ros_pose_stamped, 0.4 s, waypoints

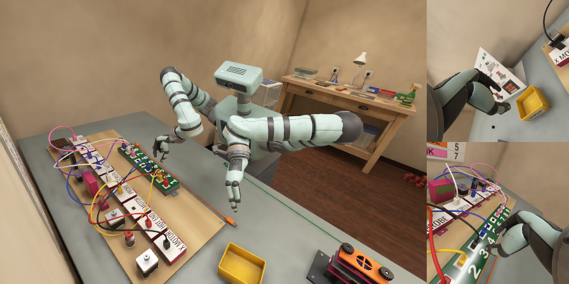R 561 -76 105, 29 -1 -96, 4 -100 2, 17, tips 13 19 104, 12 60 106, 5 37 63. L 576 300 180, 9 42 -90, -87 -41 -27, 18, tips 12 -18 105, 13 -61 106, 5 -37 62. Base. Camera 904 458 565, -67 -54 -51, -67 73 12
right_pose: {position: {x: 0.5605, y: -0.0765, z: 0.1048}, orientation: {x: 0.989, y: 0.022, z: 0.149, w: 0.007}}
right_gripper: {position: 0.0171}
right_thumb: {thumb_x: 0.0125, thumb_y: 0.0186, thumb_z: 0.1044}
right_index: {index_x: 0.0125, index_y: 0.0598, index_z: 0.1056}
right_middle: {middle_x: 0.0054, middle_y: 0.0366, middle_z: 0.0626}
left_pose: {position: {x: 0.5764, y: 0.2998, z: 0.1798}, orientation: {x: -0.836, y: 0.502, z: 0.073, w: 0.207}}
left_gripper: {position: 0.0181}
left_thumb: {thumb_x: 0.0124, thumb_y: -0.0179, thumb_z: 0.1047}
left_index: {index_x: 0.0129, index_y: -0.0607, index_z: 0.1057}
left_middle: {middle_x: 0.0053, middle_y: -0.0366, middle_z: 0.0620}
base: {forward: 0.0000, left: 0.0000, turn_left: 0.000}

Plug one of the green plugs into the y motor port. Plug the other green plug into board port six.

right_pose: {position: {x: 0.5611, y: -0.1328, z: 0.1301}, orientation: {x: 0.972, y: 0.216, z: 0.032, w: 0.087}}
right_gripper: {position: 0.0173}
right_thumb: {thumb_x: 0.0126, thumb_y: 0.0184, thumb_z: 0.1046}
right_middle: {middle_x: 0.0054, middle_y: 0.0366, middle_z: 0.0627}
left_pose: {position: {x: 0.5769, y: 0.2998, z: 0.1792}, orientation: {x: -0.836, y: 0.502, z: 0.073, w: 0.208}}
left_gripper: {position: 0.0180}
left_thumb: {thumb_x: 0.0126, thumb_y: -0.0183, thumb_z: 0.1047}
left_index: {index_x: 0.0129, index_y: -0.0608, index_z: 0.1057}
left_middle: {middle_x: 0.0052, middle_y: -0.0367, middle_z: 0.0620}
base: {forward: -0.0001, left: 0.0000, turn_left: 0.000}
